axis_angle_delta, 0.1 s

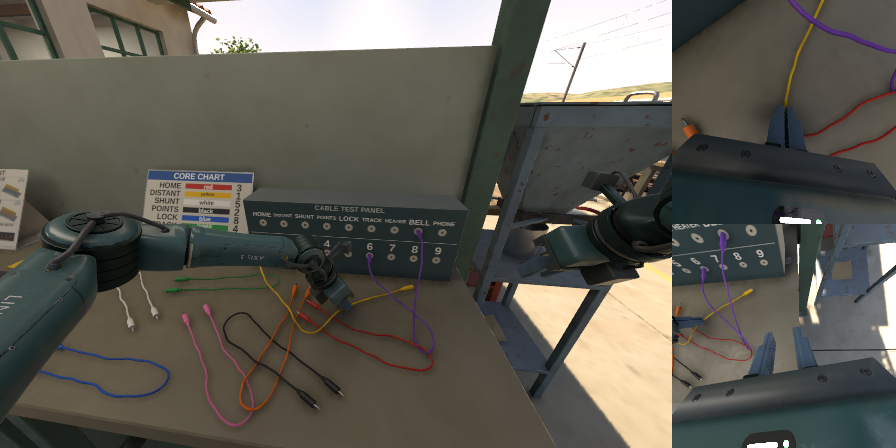R 480 -285 226, 58 9 -81, 17 -99 1, 26. L 570 40 24, 29 -36 -89, -78 -63 1, 2. Base. Camera 121 11 465, 90 11 -43, 12 -99 0

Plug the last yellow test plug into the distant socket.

right position: 0.0 0.0 0.0
left position: -1.0 2.5 2.3; rotation: -0.98 -0.18 0.00 0.4; gripper: 0.0
base: 0.0 0.0 0.0
